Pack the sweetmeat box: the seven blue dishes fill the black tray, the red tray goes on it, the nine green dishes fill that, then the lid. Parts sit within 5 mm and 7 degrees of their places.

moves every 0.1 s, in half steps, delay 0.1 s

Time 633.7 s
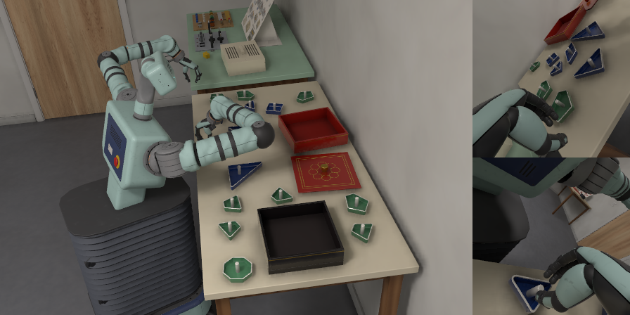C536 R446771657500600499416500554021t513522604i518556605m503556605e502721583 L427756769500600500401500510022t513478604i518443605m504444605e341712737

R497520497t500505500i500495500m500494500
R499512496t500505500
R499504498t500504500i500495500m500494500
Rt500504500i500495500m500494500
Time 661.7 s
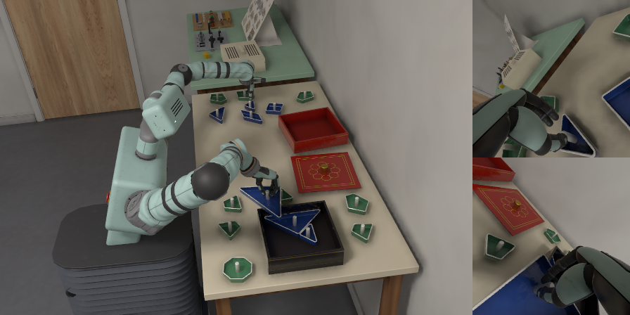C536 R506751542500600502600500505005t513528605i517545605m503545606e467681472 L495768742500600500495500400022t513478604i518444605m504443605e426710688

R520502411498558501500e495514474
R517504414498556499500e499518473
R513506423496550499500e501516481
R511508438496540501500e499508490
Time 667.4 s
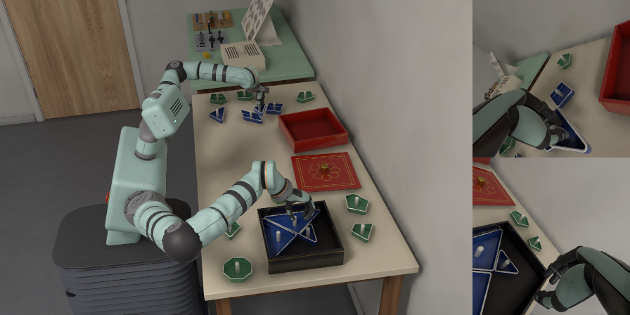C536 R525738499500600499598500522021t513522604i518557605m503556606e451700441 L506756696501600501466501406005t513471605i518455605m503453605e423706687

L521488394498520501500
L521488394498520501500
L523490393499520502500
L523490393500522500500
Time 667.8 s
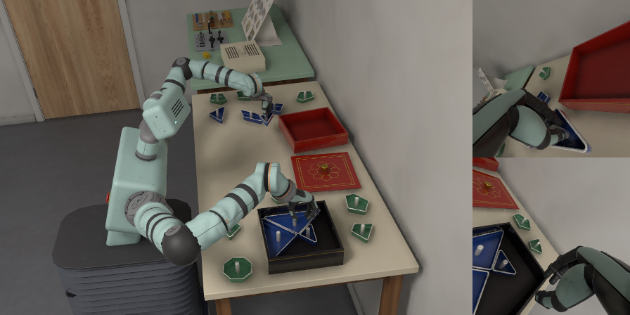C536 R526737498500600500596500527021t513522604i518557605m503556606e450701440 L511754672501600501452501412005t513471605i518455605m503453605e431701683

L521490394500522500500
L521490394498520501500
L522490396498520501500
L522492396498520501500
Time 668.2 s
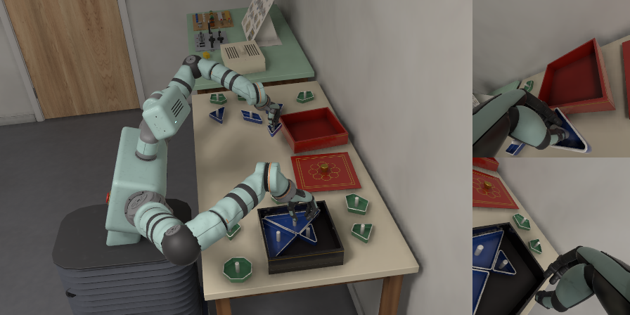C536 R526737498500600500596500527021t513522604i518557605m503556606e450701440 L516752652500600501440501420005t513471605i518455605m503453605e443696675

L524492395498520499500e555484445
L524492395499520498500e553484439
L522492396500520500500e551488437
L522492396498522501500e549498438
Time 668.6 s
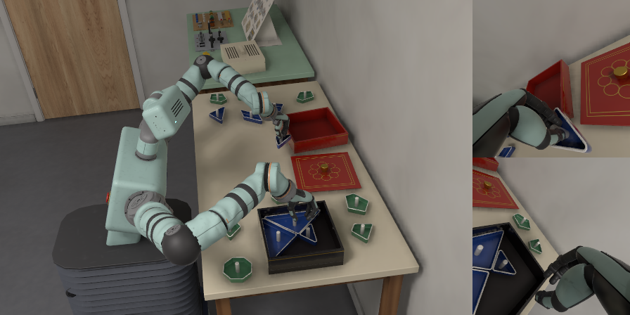C536 R526737498500600500596500527021t513522604i518557605m503556606e450700440 L523751625500600501427501431005t513471605i518455605m503453605e455692663

L522492398498522499500e546500435
L522494398499520498500
L522492396499520498500
L522494396498520499500
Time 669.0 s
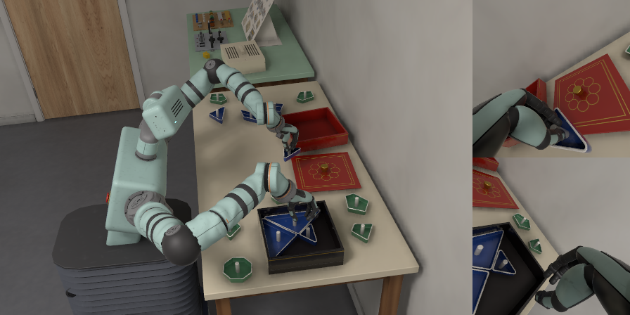C536 R526737498500600500596500527021t513522604i518557605m503556606e450700440 L529750602500600501417500444005t513471605i518455605m503453605e465691648

L522494398498522499500
L523496400499522498500
L523496400499520498500
L521496406498518499500
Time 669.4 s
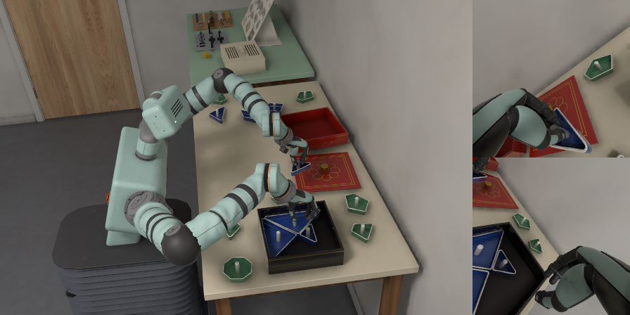C536 R526737498500600500596500527021t513522604i518557605m503556606e450700440 L534750579499600501409500458005t513471605i518455605m503453605e472693631

L520498417498518499500
L515500437499514498500
L509500458499510498500
L505498480t500493498i500501499
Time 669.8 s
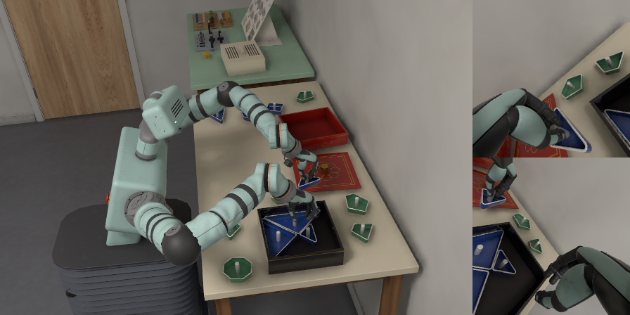C536 R526737498500600500596500527021t513522604i518557605m503556606e450700440 L539750560499600501405500469005t513471605i518455605m503453605e476698616

L501496496
hold
L497496503498500499500
hold
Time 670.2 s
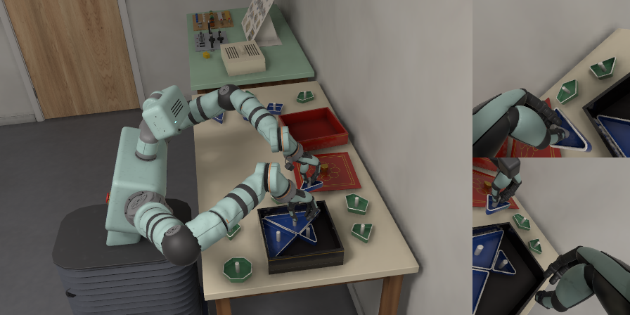C536 R526737498500600500596500527021t513522604i518557605m503556606e450700440 L540750557500600501404500471004t513471604i518455605m503452605e476699613

hold
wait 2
R497496503 L497496505
R495496504 L496496507
hold
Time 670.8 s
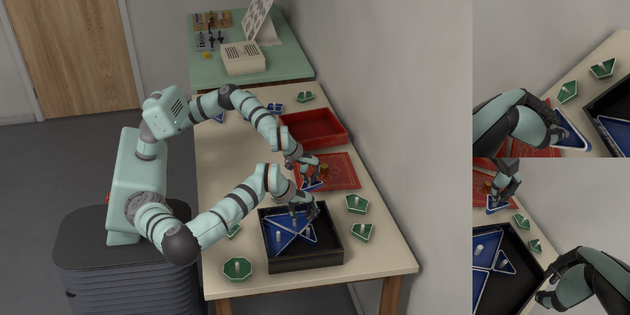C536 R526737498500600500596500527021t513522604i518557605m503556606e450700440 L540750557500600500404500471004t513471604i518455605m503452605e476699614

R497496503
hold
hold
B499498497
B494492486
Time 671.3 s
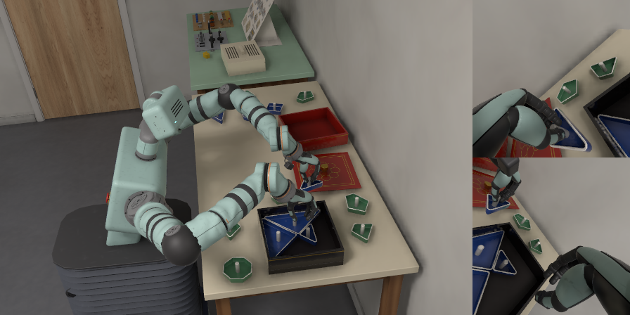C536 R526737498500600500596500527021t513522604i518557605m503556606e450700440 L540750557500600500404500471004t513471604i518455605m503452605e476699615

B485482470
B477473455
B473468445
B472467442
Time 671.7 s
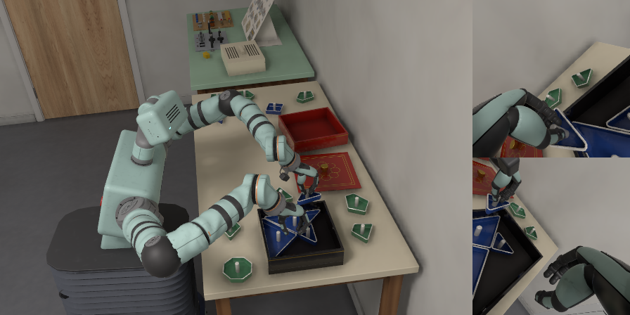C536 R516737480500600499598500519021t513522604i518557605m503556606e434700427 L535751537500600500402500480004t513471604i518455605m503452605e476699598

B474470447
B480477459
B489487477
hold
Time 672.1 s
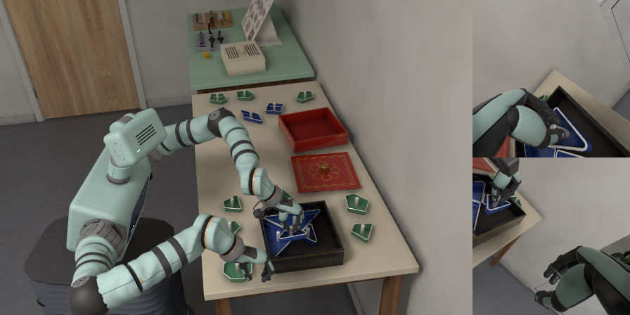C536 R490737444500600501600499503022t512522604i518557605m503556606e404700407 L518750498500600501400501495004t513471604i518455605m503452605e471699570

hold
hold
hold
hold
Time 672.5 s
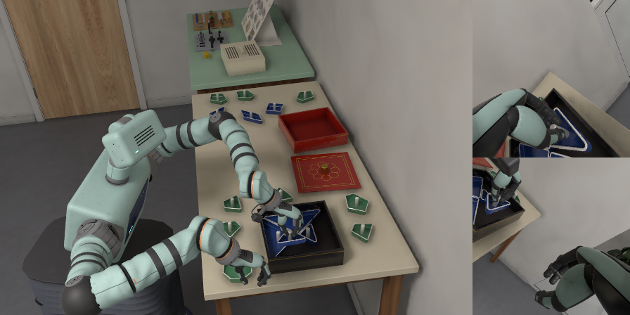C536 R490738443500600500600500502022t512522604i518557605m503556606e402700405 L518751497500600500400500496004t513471604i518455605m503452605e471699567

hold
L499498504
hold
hold
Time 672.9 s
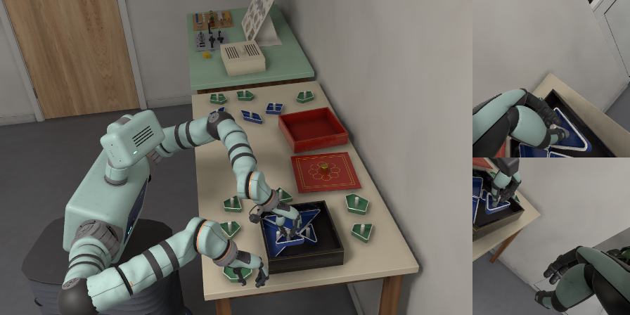C536 R489737442500600500600500502022t512522604i518557605m503556606e401700405 L517750496500600500400500496004t513471604i518455605m503452605e471699567

hold
L494502502500502500500
L495512504499504502500
L495522506497506505500
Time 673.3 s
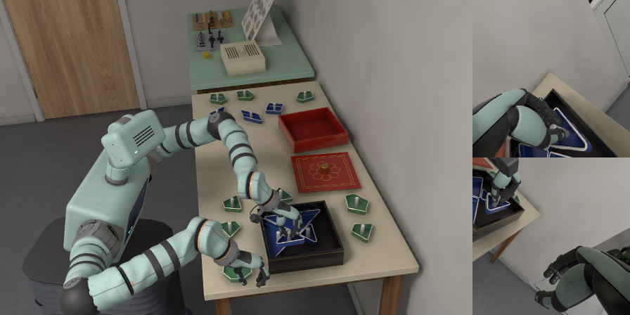C536 R489737442500600500600500502022t512522604i518557605m503556606e401700405 L517750496500600500400500496004t513471604i518455605m503452605e471699567

L495530506498506507500
L497538505499504504500
L497542503
L496540501
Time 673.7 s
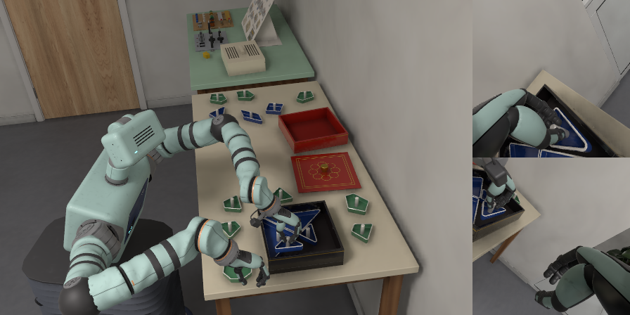C536 R489737442500600500600500502022t512522604i518557605m503556606e401700405 L517758497496600499400496501004t513471604i518455605m503452605e473703569

L496534501
L494528500
L491524496
L490516495
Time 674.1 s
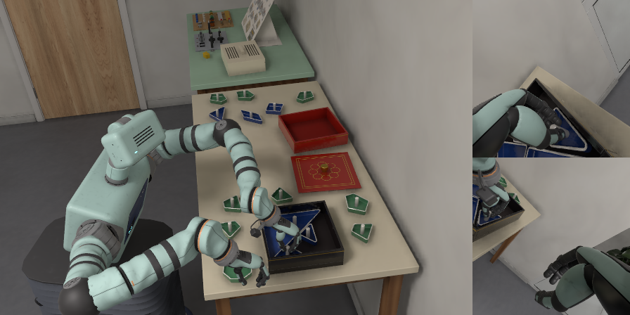C536 R489737442500600500600500502022t512522604i518557605m503556606e401700405 L516767496496600499400496501004t513471604i518455605m503452605e474707569

L491510498
L494504502
hold
hold
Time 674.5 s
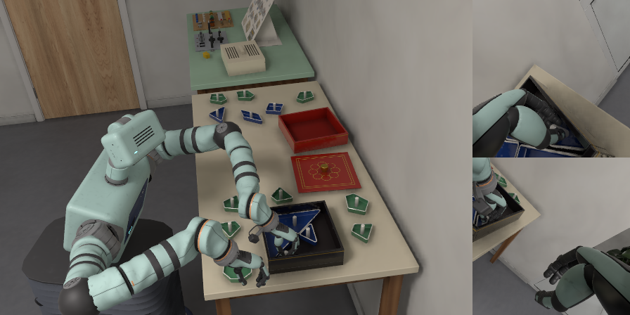C536 R489737442500600500600500502022t512522604i518557605m503556606e401700405 L515770495496600499400496501004t513471604i518455605m503452605e474709568

Lt500497499i500501500m500502499
R496496501 Lt499500500i500501500m500501500
Lt500501500i500499500m500499500
Lt500502500i500498500m500498500
Lt500502500i500497500m500497500
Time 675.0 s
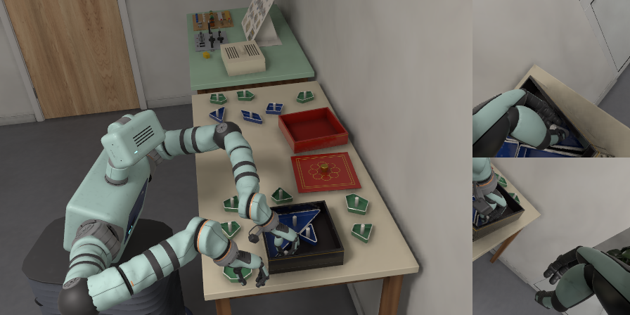C536 R489737442500600500600500502022t512522604i518557605m503556606e401700405 L515770495496600499400496501007t513472605i518454605m503451606e474709568

R499496504 L499496502t500503500i500497500m500497500
R501496512 L499492502t500504500i500493500m500494500
R502496520 L499486502t500503500
R502496535500502500500 L499474502i500495501m500497500
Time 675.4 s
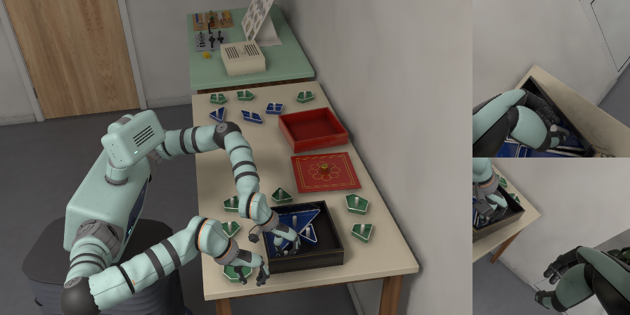C536 R489737443500600500600500502022t512522604i518557605m503556606e402700405 L515770495496600499400496501013t513475605i518451605m503448606e474709568

R506496548 L497460505t500501500i499497501m500499500
R507500560500504500500 L497452518500502500500t500502500i499497500m500499500
R508504571 L497452534500504500500
R511506574500504500500 L498460563500506500500t500501500
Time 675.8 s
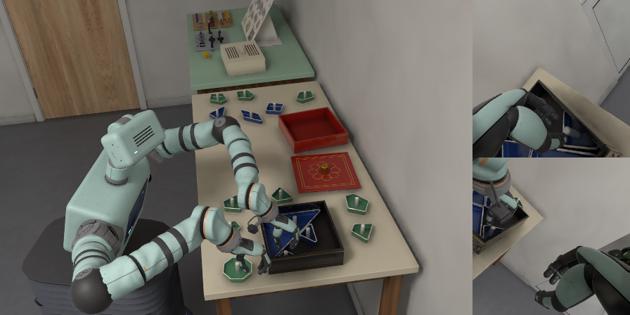C536 R491738454500600500600500500022t512522604i518557605m503556606e407697408 L515761498496600499400496502020t513477605i517445605m503444606e474705570

R511506574500504500500 L497470590499508498500
R509506574500504500500e549476538 L495478604500510500500
R509508572e548476542 L494482610500512500500
R511508572499502498500 L495484612502512499500
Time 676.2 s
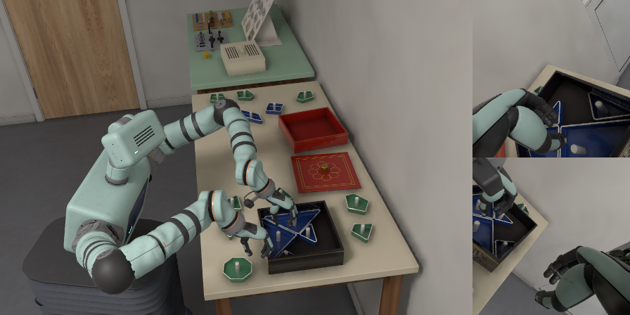C536 R494740471500600500600500497022t512522604i518557605m503556606e418692416 L514756517497600499400498509021t513478605i517444605m503444606e474700589

R511508572499504498500 L494484610502510499500e476496605
R511510572502504499500 L494486610502510499500e470506605
R511512572502504499500 L494488610502512499500e463512602
R510514570 L497492611501512502500
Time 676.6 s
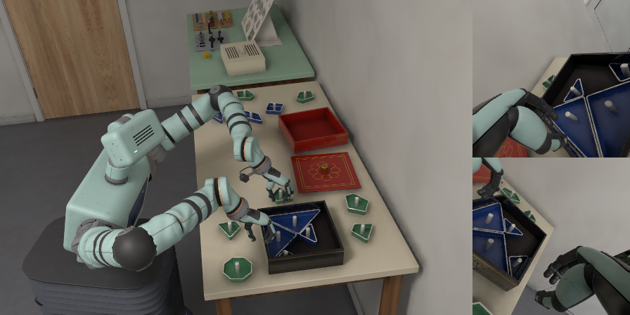C536 R496743486500600500600500494022t512522604i518557605m503556606e428687426 L513753541499600499402499517021t513478605i517444605m503444606e468700614

R510512570500502500500 L497490611501510502500
R508514571500504500500 L494494610502510499500
R507514569 L494496608502512499500
R509514568501504498500 L494498602502510499500
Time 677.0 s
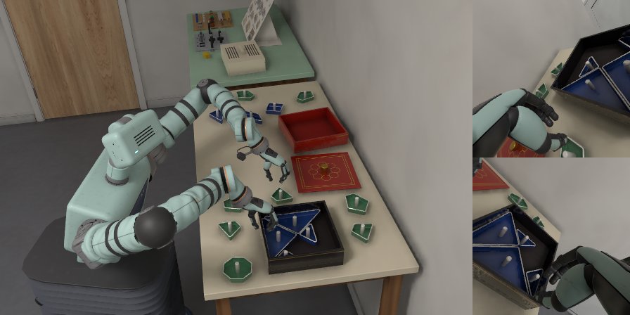C536 R499746500499600499600501492022t512522604i518557605m503556606e437685440 L512752562499600499403500525021t513478605i517444605m503444606e456704636

R509516568 L497498590500508500500
R510518564500502500500 L497502570500506500500
R509518558500504500500 L497502547502504499500
R506514550 L496500522
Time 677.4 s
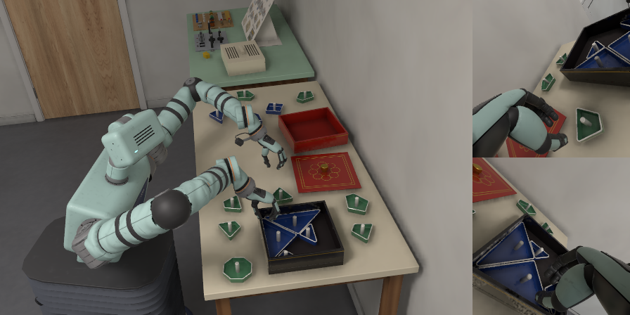C536 R501751518499600499599501489022t512522604i518557605m503556606e445685454 L512753584500600499405500532021t513478605i517444605m503444606e443707648

R505512540
R503510530
R500508521501502498500
R499504511
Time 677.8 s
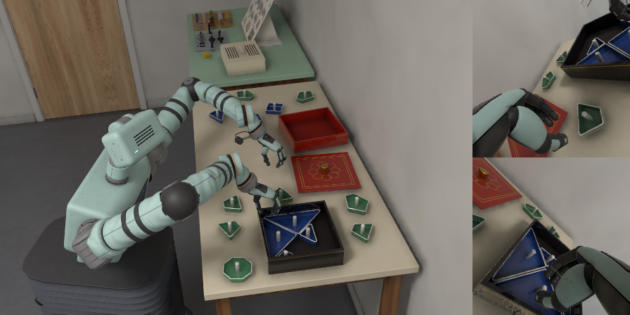C536 R503754526500600499599500487022t512522604i518557605m503556606e448687464 L511753585500600500405500532021t513478605i517444605m503444606e441708650

L498496499500502500500
hold
hold
hold
R498496499
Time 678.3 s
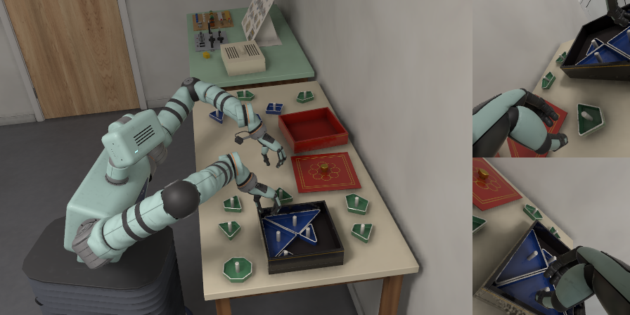C536 R503755527500600500599500487022t512522604i518557605m503556606e449688465 L511753585500600500406500533021t513478605i517444605m503444606e441708650

R499496496
R498496494 L499496496
hold
L497496497
hold
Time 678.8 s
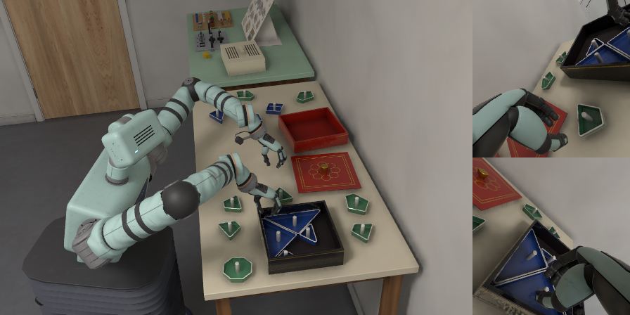C536 R503755527500600500599500487022t512522604i518557605m503556606e449688465 L511753585500600500406500533021t513478605i517444605m503444606e441708650

hold
B500502501
B499507504
B497514508
B496522512
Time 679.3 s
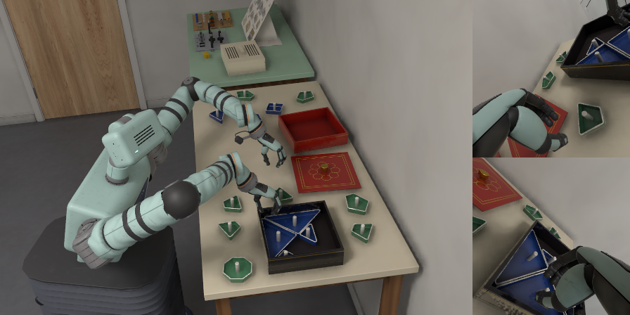C536 R503755528500600500599500487022t512522604i518557605m503556606e449688467 L511753586500600500405500532021t513478605i517444605m503444606e440708651

B495530517
B494537521
B493543524
B492549527
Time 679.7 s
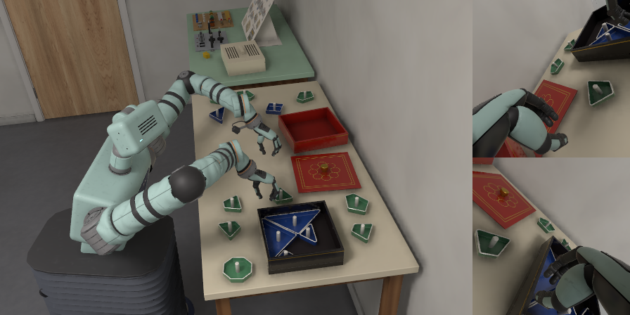C536 R503755548500600500600500492022t512522604i518557605m503556606e452688484 L508753607500600500404500528021t513478605i517444605m503444606e434708668

B491555530
B490559533
B488562535
B488565537
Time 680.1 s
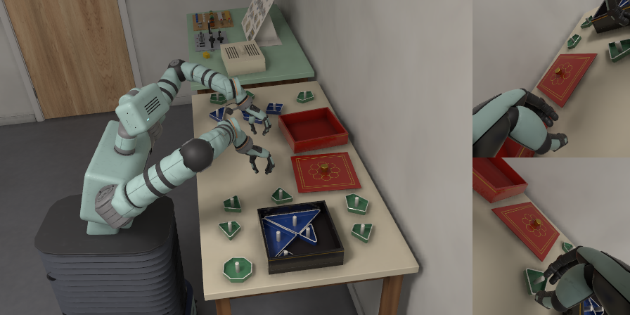C536 R501755585500600500600500501022t512522604i518557605m503556606e456688516 L500753644500600500402500519021t513478605i517444605m503444606e421708698

B488567538
R498496499 B487569539
B487569539
B488568538
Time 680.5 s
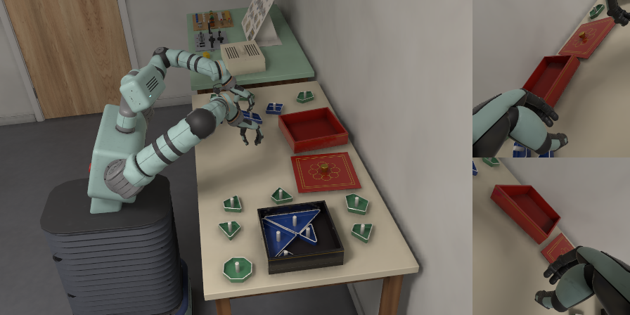C536 R492755631500600500599500513022t512522604i518557605m503556606e456687557 L485753690500600500400500507021t513478605i517444605m503444606e400708734

B488566537
B488565536
B489561534
B490556532
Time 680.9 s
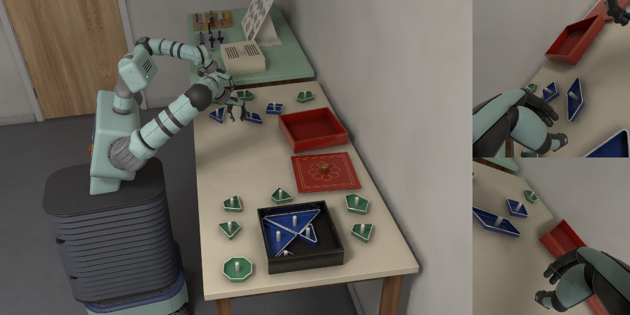C536 R481755670500600500597500523022t512522604i518557605m503556606e451687598 L468753728500600499400500497021t513478605i517444605m503444606e375708767

B491552529
B492547526
B493540523
B494534519
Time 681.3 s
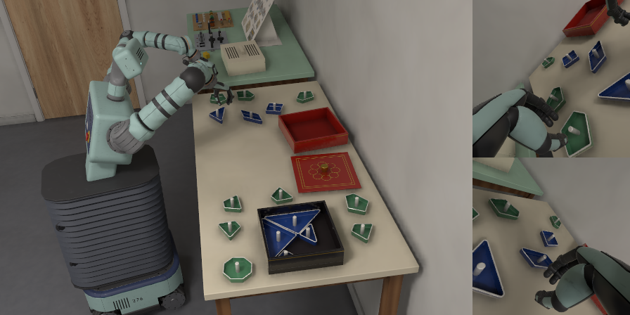C536 R465755710500600500594500533022t512522604i518557605m503556606e444687629 L446753765500600499401500486021t513478605i517444605m503444606e354708790

B496527515
B497520511
B498512507
hold
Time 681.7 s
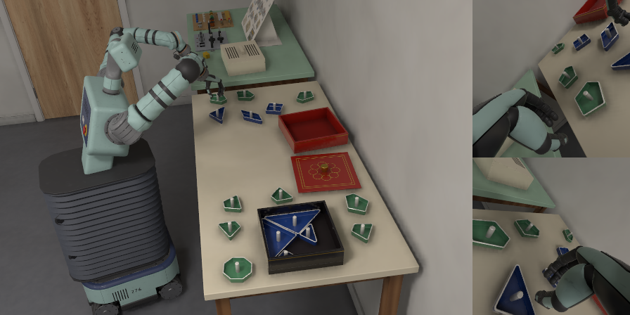C536 R456755727500600500593500538022t512522604i518557605m503556606e439688646 L434753782500600499402500482021t513478605i517444605m503444606e341708802

hold
hold
hold
hold
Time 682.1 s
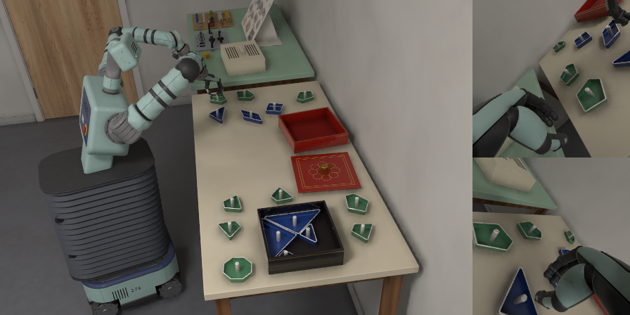C536 R455755728500600500592500538022t512522604i518557605m503556606e439688647 L433753782500600500402500481021t513478605i517444605m503444606e340708803

R498504501
R499512498
R501520496
R500528494
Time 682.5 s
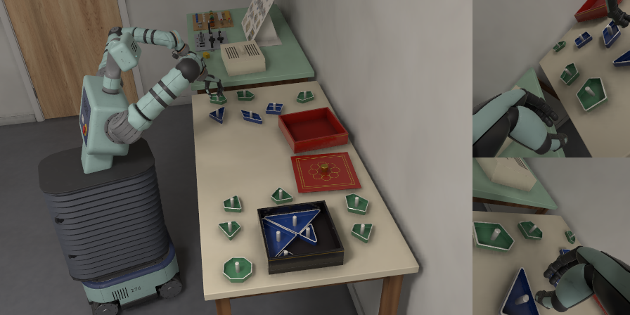C536 R455756729500600500592500538022t512522604i518557605m503556606e439688648 L433753783500600499402500481021t513478605i517444605m503444606e340708803

R500538494
R501544496
R501544496
R500540494
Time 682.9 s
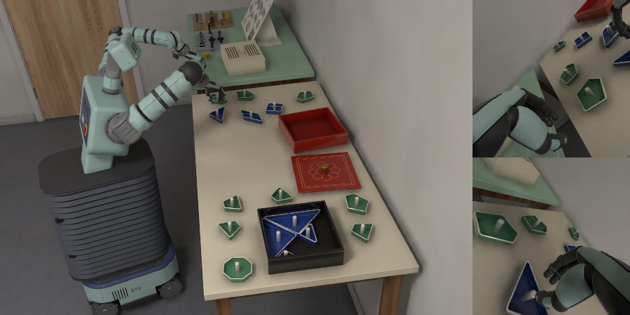C536 R456765728500600500592500538022t512522604i518557605m503556606e441692649 L433753783500600500402500481021t513478605i517444605m503444606e340708803

R500534494 L499496496
R499526496t500503500i500497500m500496500
R498520499t500505500i500495500m500494500
R499512498t500505500
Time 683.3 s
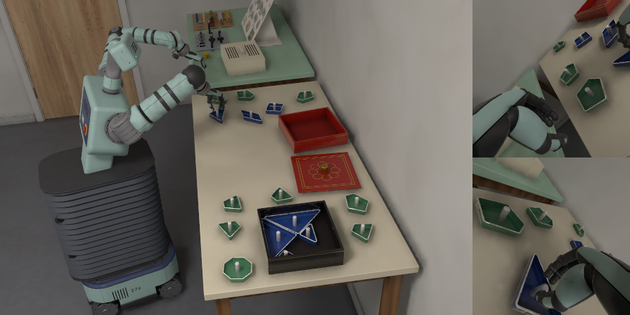C536 R456773727500600500592500538021t513523604i518556605m503555606e443697651 L433753783500600500402500481021t513478605i517444605m503444606e340708803

R499504498t500504500i500495500m500494500
Rt500504500i500495500m500494500
Rt500504500i500495500m500494500
Rt500499500i500494500m500499499
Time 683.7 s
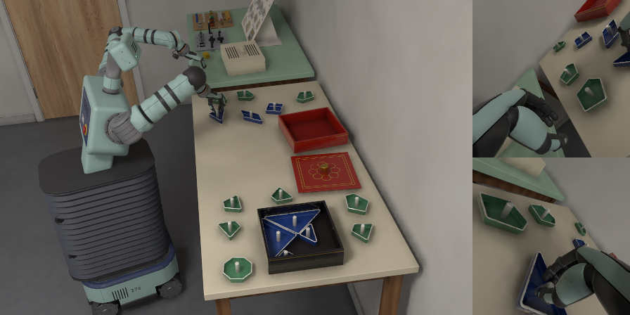C536 R456775727500600500592500538009t513528605i518550605m503549606e443698652 L433753783500600500402500481021t513478605i517444605m503444606e340708803

Rt500499500i500494500
Rt500502500m500497499
Rt500508498i499498498m500495498
Rt501511497i499497497m500494498
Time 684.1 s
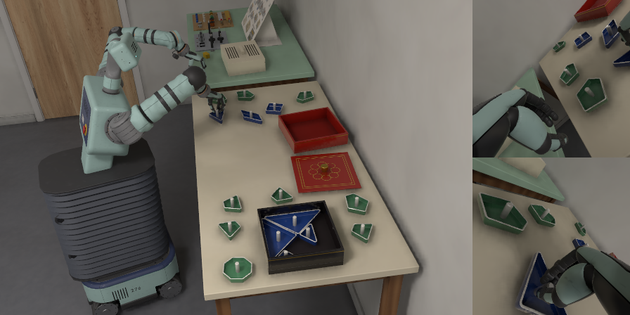C536 R456775727500600500592500538006t513527605i518544606m503548606e443698652 L433753783500600499402500481021t513478605i517444605m503444606e340708803

Rt500507498i499500499
Rm501495498
R499494496
R501482496
